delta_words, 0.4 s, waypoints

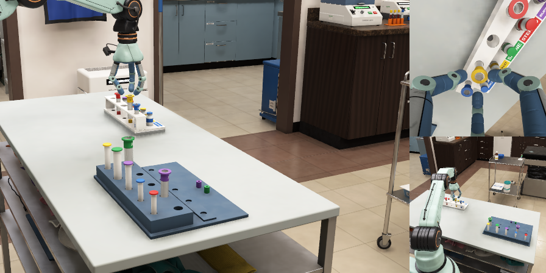R -229 413 1744, 2 100 -1, 90 -2 44, 36, tips 0 -26 146, 22 13 146, -23 13 147. Base. Camera 540, 1 31 95, 100 -2 0

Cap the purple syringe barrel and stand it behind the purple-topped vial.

R right 21 up 38 near 80 ccw 3 open 1t500499500i500500500m499501500 B500500500
